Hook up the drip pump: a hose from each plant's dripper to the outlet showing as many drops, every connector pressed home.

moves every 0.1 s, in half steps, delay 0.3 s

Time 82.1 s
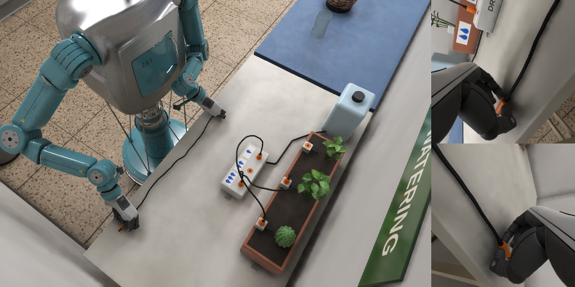C561 R427766316475589462583500445003t518533606i518559607m506543574e351710371 L507766435525589537417500555003t518467606i518442608m506456573e485742500

R501478498511500493500t500505498i501492496m500500497 L501480498489500507500t502483490i504518489m500500497
R507466501517502486500t500506497m500500497 L504470498484500510500t501487494i503514492m500500497
R517462504521506478500m500500497 L511464496478498513500t501492496i502510494m500500497
R531464510519512474500 L525460489473496514500m500500497
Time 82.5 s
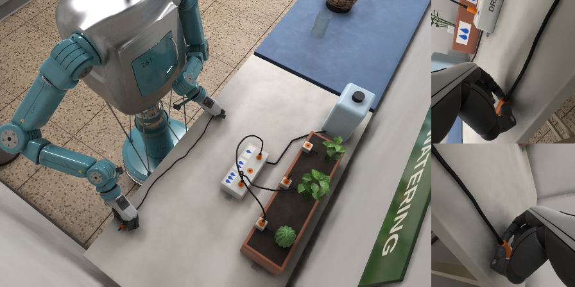C561 R427765316476590464583500445002t518534605i519558608m506543570e350708370 L507765435523591535417500555002t518466606i519442608m507456569e485742501

R544468513516516472500m500500497 L537462481471494512500m500500497
R552472515515518470500 L545464478471492512500e520496498
R555474518513518472500 L548466475471492510500t500491496i501511494m500499498
R557476519512518471500m500501498 L550466474471492510500m500499498
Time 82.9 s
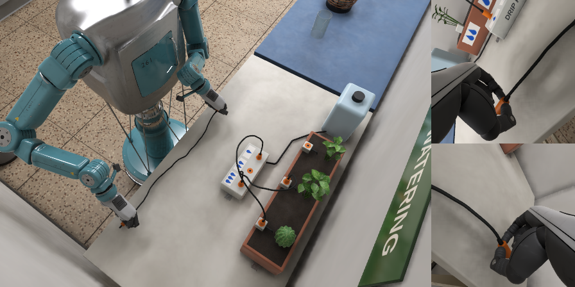C561 R431759318487596476580496441002t518534606i518558608m506543566e350706369 L509758433515596522416501554002t518466606i519442608m507456566e486742503

R554476520512520471500 L550468474470492511500t501490495i502512493
R554476520513520469500 L549466473470492511500e527494499
R555476518513518469500 L548468475471492510500t501489494e547488506
R555476518512518471500 L549468476471492510500i500513492e556484511
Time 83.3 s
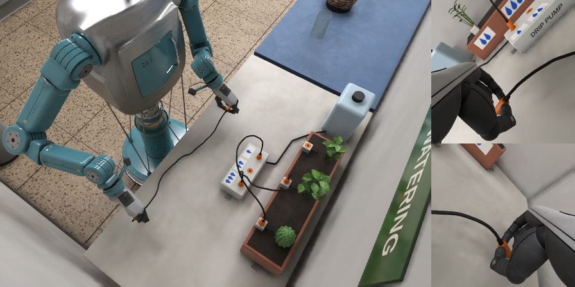C561 R443753322506599487570486430002t518534606i518558608m506544564e355713371 L518751428507600502413505549002t518466606i518442608m507455563e489741502

R556476521512518471500 L550468474470492511500e542486506
R556476521512520471500 L550468474470492511500t502488494i499513491
R559480523513520472500 L552470473471492510500i498513491e518492497
R565484529513518472500 L554470470471492510500t504488494i499514490e533486501
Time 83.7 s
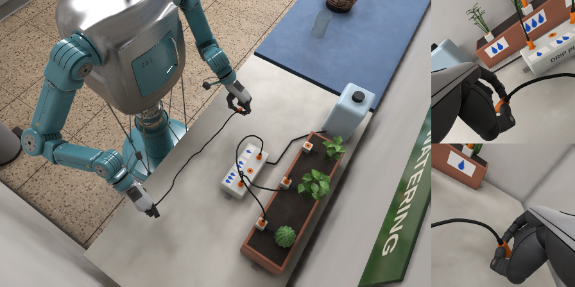C561 R457747327528596494554479418002t518534606i518558608m506544563e365725377 L530743421499597478409508541002t517466606i523443608m507455562e499738502

R575486535512518471500 L562472466471492510500e535484496
R583490544510518472500 L568472463471492510500
R588494548512518473500i502491495m500501500 L572474458471494510500t502485492i504516489
R589496549512518473500i502492495e583530560 L573474457473494511500t502483491i504518488e525482477
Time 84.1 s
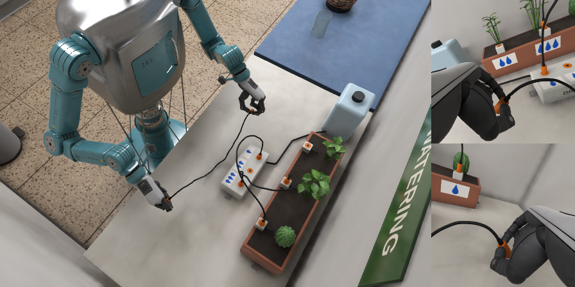C561 R471743332547588498537478410002t518534606i518558608m506544563e379735384 L541736413493590458406509534002t518466606i518442608m507455562e505736501

R591496551512516473500e569516542 L573474457473492511500t502481489i505519486e535476483
R591494551510516472500e557508522 L575474458471492510500e535474483
R591494550510518472500e555502510 L575476458472492508500e528476474
R591496551512518473500e556498505 L573476457472492508500e533470476
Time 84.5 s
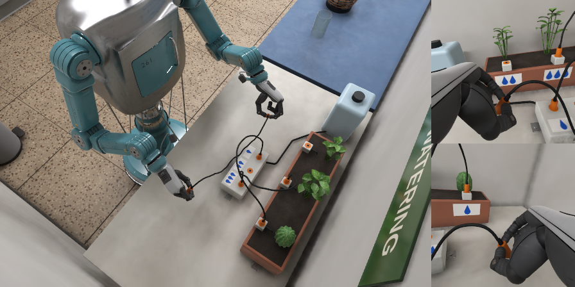C561 R490741342563577498520480404003t518534606i519558608m506545563e396741395 L556730404488579440404507528002t519466606i518443608m507455562e511731496

R591496551512516473500e560496503 L571476456473492511500e536466476
R591496551512516473500e562492500 L573476457473492511500e530466468
R589498549512518473500e565488497 L569482456474492509500e529464469
R583502544512518473500e563484493 L556490456475492508500e525466474
